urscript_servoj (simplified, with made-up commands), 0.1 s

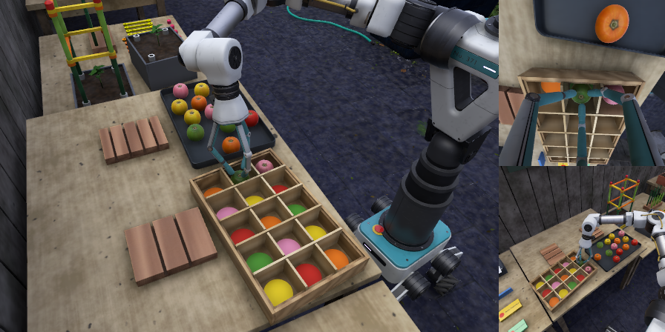R joints 115 54 -113 89 -67 72 59, 597 -211 62, 1 26 -97, -87 48 12, 27, tips 0 -20 199, 17 10 199, -17 10 199. Torso joints 240. Base. Camera 927 349 736, -38 -59 -71, -84 54 1
servoj([2.0044, 0.9429, -1.9801, 1.5491, -1.1775, 1.2586, 1.0275])
rq_move(216)
set_thumb([0.000, -0.020, 0.199])
set_index([0.017, 0.010, 0.199])
set_middle([-0.017, 0.010, 0.199])
set_torso([0.240])
set_base([0.000, 0.000, 0.0000])

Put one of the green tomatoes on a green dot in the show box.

servoj([2.0231, 0.9412, -2.0000, 1.5504, -1.1659, 1.2540, 1.0249])
rq_move(215)
set_thumb([0.000, -0.019, 0.199])
set_index([0.018, 0.011, 0.199])
set_middle([-0.017, 0.010, 0.200])
